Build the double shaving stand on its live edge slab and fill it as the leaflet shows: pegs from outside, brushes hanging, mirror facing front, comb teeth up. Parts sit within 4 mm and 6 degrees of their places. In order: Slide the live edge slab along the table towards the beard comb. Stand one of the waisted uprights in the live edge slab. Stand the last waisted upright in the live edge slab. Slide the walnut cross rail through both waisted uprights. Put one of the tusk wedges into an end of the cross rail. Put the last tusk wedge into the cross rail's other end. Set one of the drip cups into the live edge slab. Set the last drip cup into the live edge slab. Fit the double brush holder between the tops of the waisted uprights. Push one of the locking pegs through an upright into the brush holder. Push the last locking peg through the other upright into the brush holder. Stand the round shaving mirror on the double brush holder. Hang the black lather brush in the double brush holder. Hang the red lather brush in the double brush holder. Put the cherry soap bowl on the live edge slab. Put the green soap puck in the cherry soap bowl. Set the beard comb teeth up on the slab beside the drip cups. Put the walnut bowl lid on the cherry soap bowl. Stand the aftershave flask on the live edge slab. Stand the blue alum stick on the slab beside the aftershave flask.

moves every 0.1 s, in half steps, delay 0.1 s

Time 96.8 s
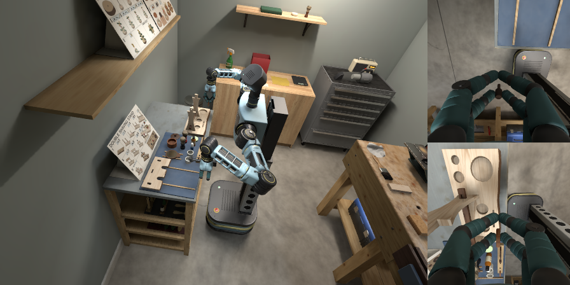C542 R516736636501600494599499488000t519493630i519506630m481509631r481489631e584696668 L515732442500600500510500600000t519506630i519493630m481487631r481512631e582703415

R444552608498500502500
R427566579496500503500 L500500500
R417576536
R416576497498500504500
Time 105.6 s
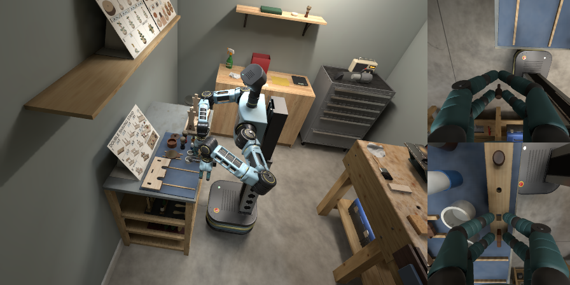C542 R506776523498599489599500488010t519487631i519513631m481513631r481487631e513715605 L515733442500600500510500600000t519506630i519493630m481487631r481512631e582703415

Rt500505500i500496500m500494500r500504500
Rt500505500i500496500m500494500r500504500
Rt500505500i500496500m500499499r500499500
Rt500504500i500496500m500500499r500499500
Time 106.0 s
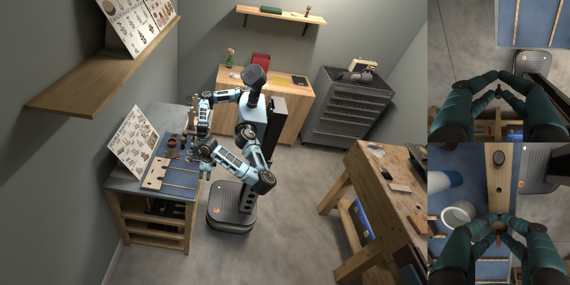C542 R506776523498599489599500488000t519493631i519509631m481509632r481489631e513715605 L515733442500600500510500600000t519506630i519493630m481487631r481512631e582703415

R502496502t499500500i500499500m500496499r500502500
R502482500t500509495i500486493m500482492r500518493
R502466500t500518489i500472482m500469481r500531482
R502458500t500524484i500465473m500462471r500538472
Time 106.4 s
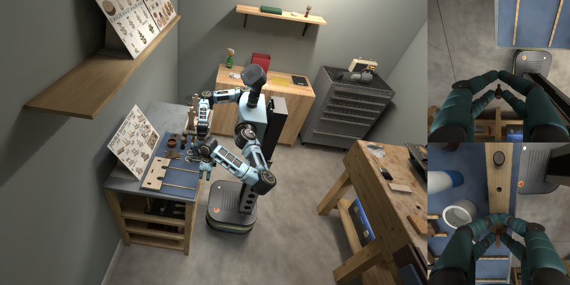C542 R506775523498599489599500488000t518495630i519506630m481508631r481490631e513715605 L515733442500600500510500600000t519506630i519493630m481487631r481512631e582703415

R502460502
R502472502
Rt500522486
hold
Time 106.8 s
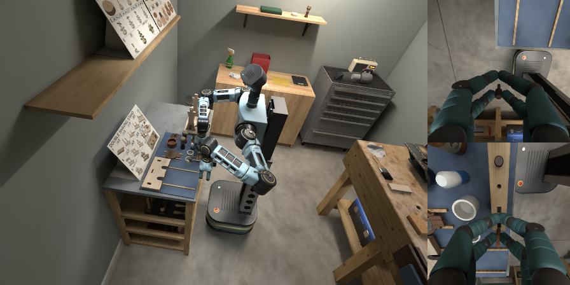C542 R506768523498599489599500488000t518496629i519506630m481507631r481491631e512712605 L515733442500600500510500600000t519506630i519493630m481487631r481512631e582703415

Rt500516490i500473481m500469479r500531480
Rt500510494i500482489m500477487r500523488
Rt500504498i500491495m500485493r500514494
Rt500498500i500501499m500494498r500505498
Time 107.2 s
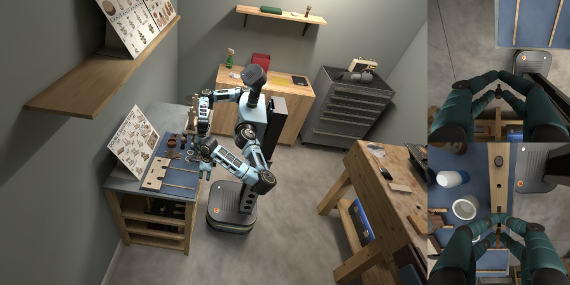C542 R506768523498599489599500488000t518495629i519506630m481507631r481490631e512712605 L515733442500600500510500600000t519506630i519493630m481487631r481512631e582703415

Rt500498500
R501500504
hold
Rt500509495i500486492m500480489r500520490
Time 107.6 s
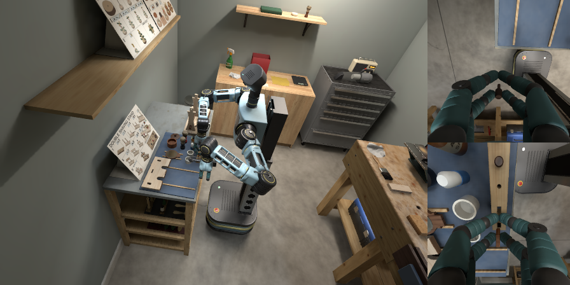C542 R506768523498599489599500488000t518493630i519508629m481508632r481489632e512712605 L515733442500600500510500600000t519506630i519493630m481487631r481512631e582703415

Rt500518489i500473482m500467478r500533479
Rt500519487i500472479m500465474r500536475
Rt500512493i500481488m500472483r500528484
R501494504502494500500t500505497i500490494m500481489r500519490
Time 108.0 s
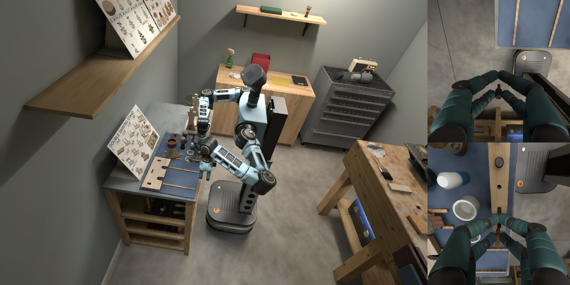C542 R506769523498599489599500488000t518495628i519505628m481507631r481490631e512712606 L515733442500600500510500600000t519506630i519493630m481487631r481512631e582703415

R499484508502480502500t500499501i500499500m500490496r500509496
R496474516504462502500t500496502i500504502m500495498r500505498
R495466524505446505500
R492462533505436505500
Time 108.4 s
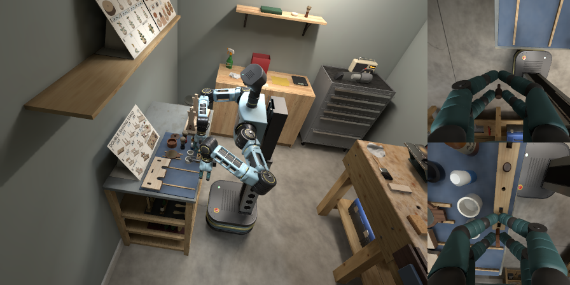C542 R505766525499600491600501503000t518492629i519508629m481508632r481489631e512710606 L515733442500600500510500600000t519506630i519493630m481487631r481512631e582703415

R491462539505432505500t500509495i500487492m500480489r500520490
R490466543506428503500t500519489i500473482m500468478r500533479
R490468545508428503500t500522486i500469476m500462471r500538472
R490472547508428503500t500515492i500478485m500469479r500531480
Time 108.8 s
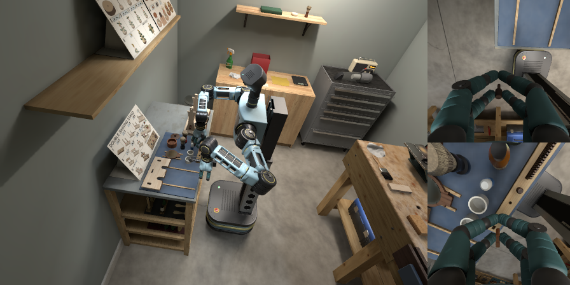C542 R503759533500600494587503549000t518495627i519505627m481507631r481490631e512705612 L515733442500600500510500600000t519506630i519493630m481487631r481512631e582703415

R488474549506428503500t500508496i500486492m500477487r500523488
R489478551506426501500t500502500i500496498m500486493r500514494
R489478551506426499500t500496502i500505502m500495498r500505498
R489480553506426499500t500496502
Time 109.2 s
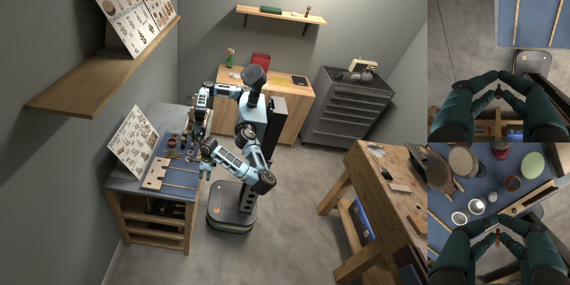C542 R501755540500600497561502579000t518494628i519506628m481507631r481489631e513702617 L515733442500600500510500600000t519506630i519493630m481487631r481512631e582703415

R487482553506428499500
R487486553506428499500t500508496i500487494m500480490r500520491
R485488553504428499500t500519489i500473483m500468479r500533480
R485490553504426499500t500522486i500469477m500462471r500538472
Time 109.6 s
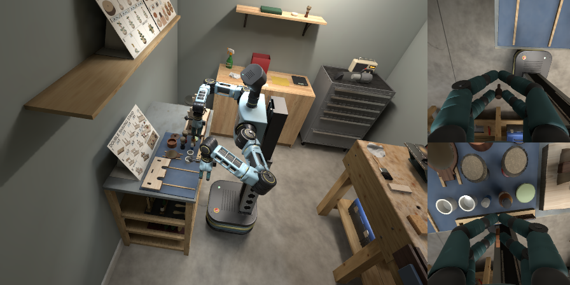C542 R499752551502600501515498599000t518494628i519505627m481507631r481490631e515699625 L515733442500600500510500600000t519506630i519493630m481487631r481512631e582703415

R485492555504426497500t500515491i500478485m500469479r500531480
R485494555504426497500t500508495i500487492m500477486r500523487
R483496552505428495500t500502499i500496498m500486493r500514493
R483498552505428495500t500496502i500506502m500495498r500505498
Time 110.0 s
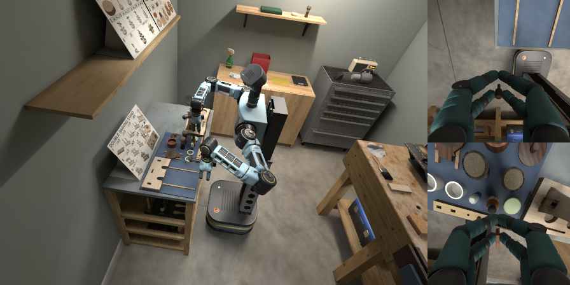C542 R496750560503600505469496595000t518494628i519505627m481507631r481489631e518699630 L515733442500600500510500600000t519506630i519493630m481487631r481512631e582703415

R481500552505428495500t500496502
R479504552503426494500
R479508552503426492500t500509496i500488494m500480490r500520491
R477512552503426492500t500519489i500473483m500468478r500533479
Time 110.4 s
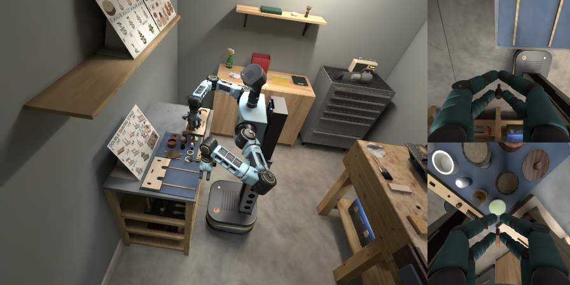C542 R492751568504600508435497576003t518490629i519509629m481508632r481489631e520698634 L515733442500600500510500600000t519506630i519493630m481487631r481512631e582703415

R476514547503428492500t500523486i500469477m500462471r500538472
R476516545503430492500t500515492i500478486m500469479r500531480
R477520541503432492500t501508496i500487492m500477486r500523487
R478520533503440492500t501502500i500496499m500486493r500514494
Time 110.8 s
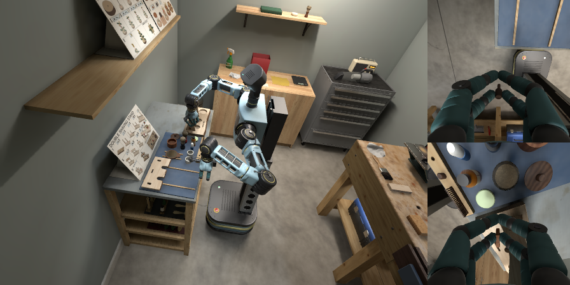C542 R487754578505599512406500535000t518495628i519505627m481507631r481490631e522699638 L515733442500600500510500600000t519506630i519493630m481487631r481512631e582703415

R483518524503452494500t500496502i500505502m500495497r500505498
R488512517502468496500t500496502i500505502m500494498
hold
R499500504500494500500t500509496i500488494m500480490r500520491
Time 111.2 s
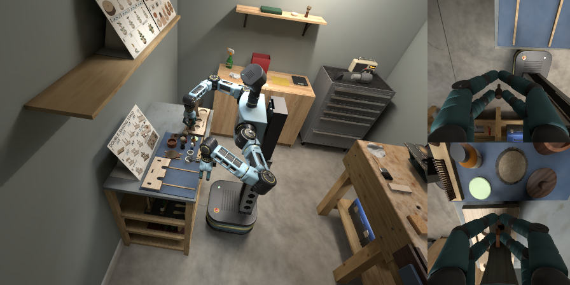C542 R484757581505599514401503513002t518491630i519509628m481508632r481489631e522700638 L515733442500600500510500600000t519506630i519493630m481487631r481512631e582703415

Rt500519489i500473483m500467478r500533480
Rt500522485i500469477m500462470r500538472
Rt500515491i500478486m500469478r500531480
R504500502500500502500t500508496i500487492m500477486r500523487
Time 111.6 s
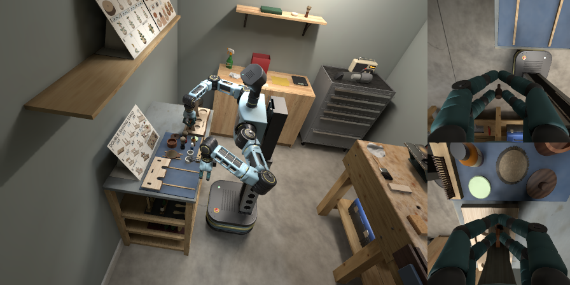C542 R484757581505599514401503512000t518495627i519505627m481507631r481490631e522700638 L515733442500600500510500600000t519506630i519493630m481487631r481512631e582703415

R504502502501498506500t500501499i500496498m500486492r500514493
R504506502501498508500t500495502i500505502m500495497r500505498
R502510502i500505502
R502512502501500504500m500494498
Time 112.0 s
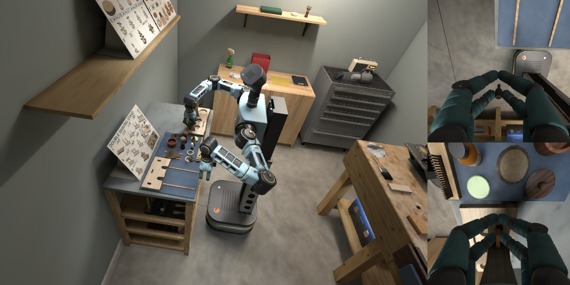C542 R484758581501599515401500511001t518491629i519508628m481508631r481489631e523700639 L515733442500600500510500600000t519506630i519493630m481487631r481512631e582703415

R502512502t500509496i500488494m500480490r500519491
R501512504500500502500t500520489i500474483m500467478r500532479
R501512504t500523486i500469477m500462471r500538472
R503514504t500516491i500477485m500467478r500533479
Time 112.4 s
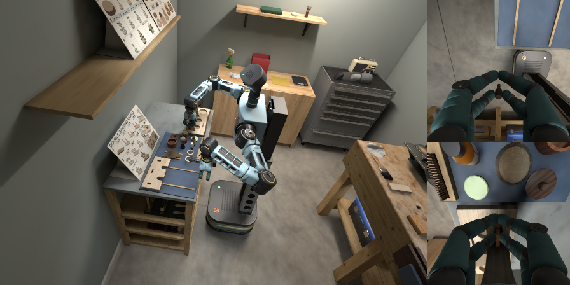C542 R484760581500599515401498511000t518495628i519504626m481507631r481490631e523701639 L515733442500600500510500600000t519506630i519493630m481487631r481512631e582703415

R503514504t500510495i500485492m500475485r500525486
R504514502t500503499i500494498m500484492r500516493
R502512502t500497502i500504502m500493497r500506498
R502512502t500496502i500505502m500494498r500505498
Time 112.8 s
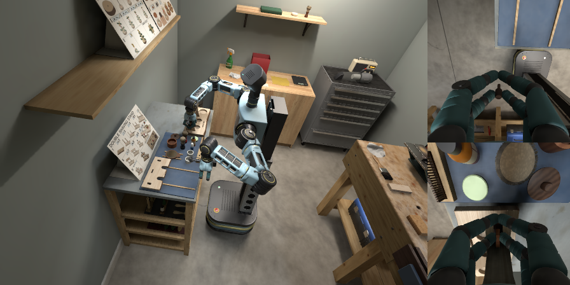C542 R485762582500599515401499511000t518494628i519505627m481507631r481490631e523702639 L515733442500600500510500600000t519506630i519493630m481487631r481512631e582703415

R502512502
Rt500505498i500493497m500485493r500516493
Rt500516491i500477486m500471482r500529483
Rt500523485i500468476m500462470r500538472
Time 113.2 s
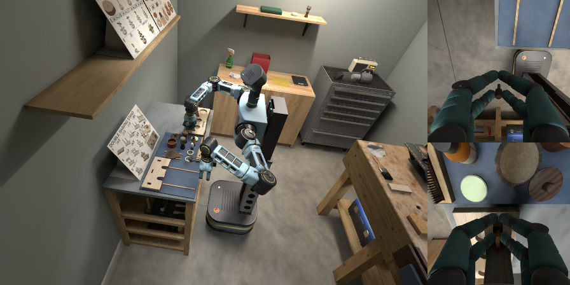C542 R484764582500599515401498511000t518493629i519506628m481507631r481489631e523703639 L515733442500600500510500600000t519506630i519493630m481487631r481512631e582703415

Rt500517490i500476483m500467476r500534478
Rt500510494i500484490m500474484r500526485
Rt500504498i500493497m500483491r500517492
Rt500497501i500503501m500492496r500507497
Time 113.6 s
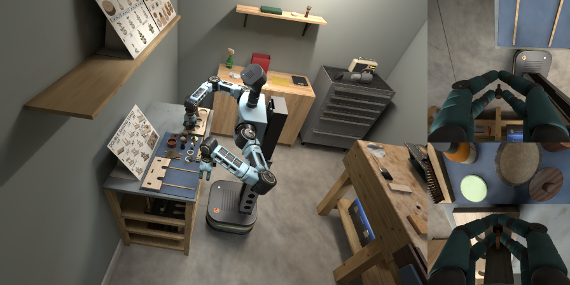C542 R484764582500599515401499511000t518494628i519505627m481507631r481490631e523703639 L515733442500600500510500600000t519506630i519493630m481487631r481512631e582703415

Rt500496502i500505502m500495498r500505498
Ri500505502
Rt500500501i500502502
Rt500511495i500485493m500479489r500521490
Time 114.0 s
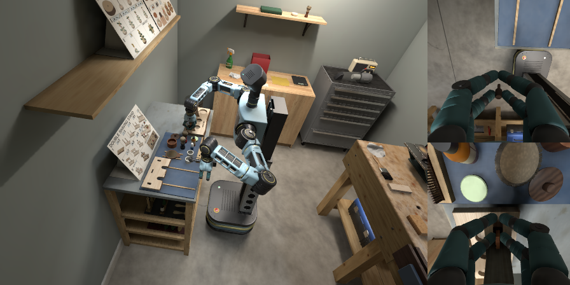C542 R484764582500599515401499511003t518490630i519509629m481508631r481489631e523703639 L515733442500600500510500600000t519506630i519493630m481487631r481512631e582703415

Rt500521488i500471481m500467477r500534478
Rt500522486i500469477m500462471r500538473
Rt500518488i500473480m500465473r500536475
Rt500507495i500486490m500477485r500524486
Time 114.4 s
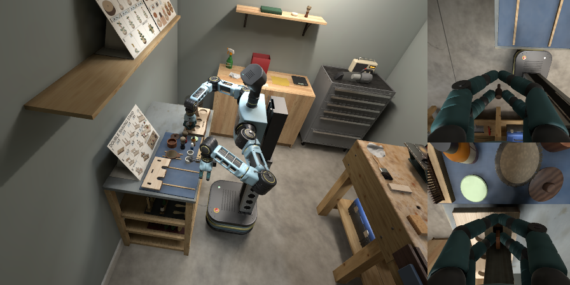C542 R484764582500599515401499511000t518495628i519505627m481507631r481490631e523703639 L515733442500600500510500600000t519506630i519493630m481487631r481512631e582703415

Rt500492502i500505501m500498497r500505497
Rt500485504i500516504m500508500r500495500
Rt500486503i500516504m500509500r500494500
Rt500492502i500511503m500508500r500493501
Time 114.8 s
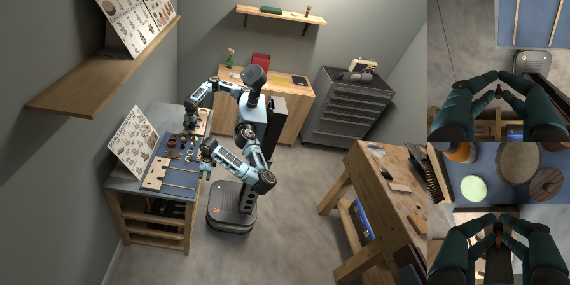C542 R484764582500599515401499511012t518485630i519512629m481511631r481488630e523703639 L515733442500600500510500600000t519506630i519493630m481487631r481512631e582703415

Rt500499500i500504501m500504500r500497500
Ri500500501m500501500r500499500
Rt500502500m500499500
Rt500502500i500498500
